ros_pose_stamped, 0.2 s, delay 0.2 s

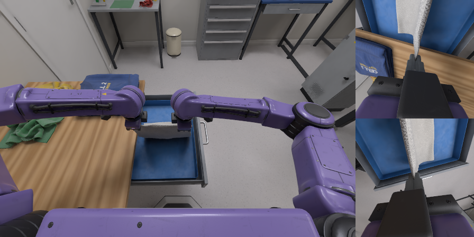R 445 -21 943, 21 1 -98, 98 3 21, 5. L 440 171 962, 21 14 -97, -98 -1 -21, 5. Base. Head 0 56. Camera 122 0 1482, 56 0 -83, 0 -100 0
right_pose: {position: {x: 0.4454, y: -0.0209, z: 0.9428}, orientation: {x: 0.691, y: 0.715, z: 0.078, w: 0.070}}
right_gripper: {position: 0.0047}
left_pose: {position: {x: 0.4395, y: 0.1714, z: 0.9620}, orientation: {x: -0.710, y: 0.692, z: -0.024, w: 0.124}}
left_gripper: {position: 0.0046}
base: {forward: 0.0000, left: 0.0000, turn_left: 0.000}
head: {pan: 0.000, tilt: 0.976}

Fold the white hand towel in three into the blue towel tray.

right_pose: {position: {x: 0.4233, y: -0.0221, z: 0.9432}, orientation: {x: 0.692, y: 0.714, z: 0.078, w: 0.071}}
right_gripper: {position: 0.0000}
left_pose: {position: {x: 0.4176, y: 0.1711, z: 0.9616}, orientation: {x: -0.709, y: 0.693, z: -0.023, w: 0.125}}
left_gripper: {position: 0.0000}
